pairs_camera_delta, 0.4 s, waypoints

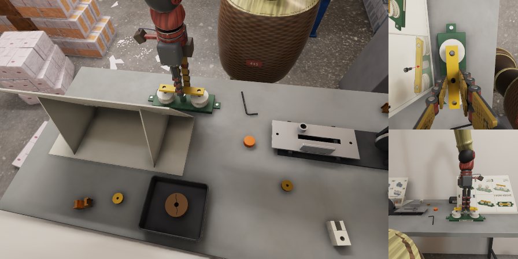R -39 -130 638, 7 49 87, 18 -86 47, 24. Camera 567, -7 -49 -87

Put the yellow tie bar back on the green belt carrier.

position x=+1 y=+4 z=+7 rotation rx=+0.1 ry=+0.4 rz=+0.4 grip=-23
